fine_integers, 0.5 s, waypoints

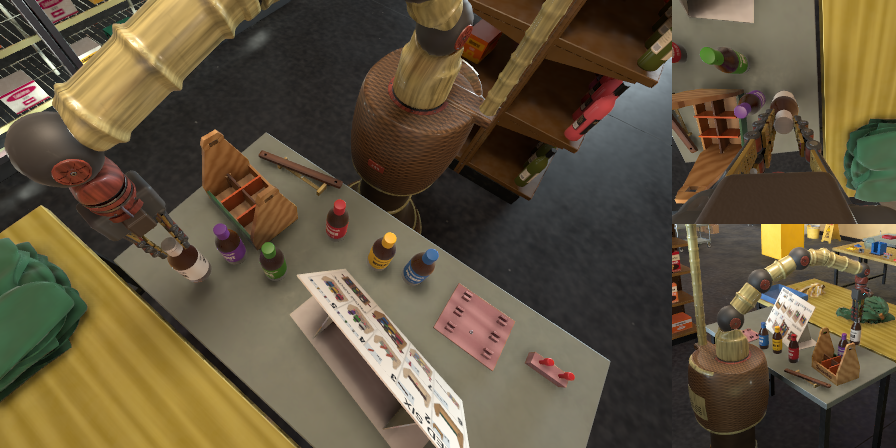R 790 -147 247, -1 0 -100, 100 -9 -1, 29. Base. Camera 795 222 812, -39 -22 -89, -60 79 6
79020,-14692,24724,-23070,-21161,84,2867,0,0,0

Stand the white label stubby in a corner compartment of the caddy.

71365,-21997,29686,-23357,-20839,-6,18,2,-10,-1
